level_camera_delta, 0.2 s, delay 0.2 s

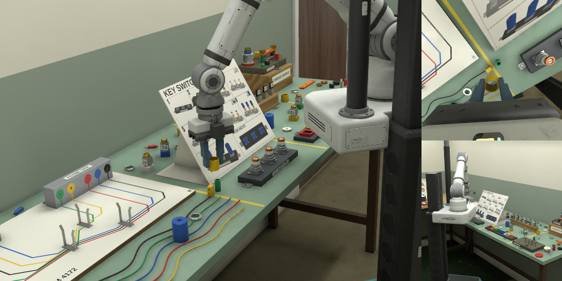R -27 578 1386, 0 100 0, 88 0 47, 30. Base. Camera 683, -2 35 94, 100 6 0

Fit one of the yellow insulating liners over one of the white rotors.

R586495573500500500496 B500500500
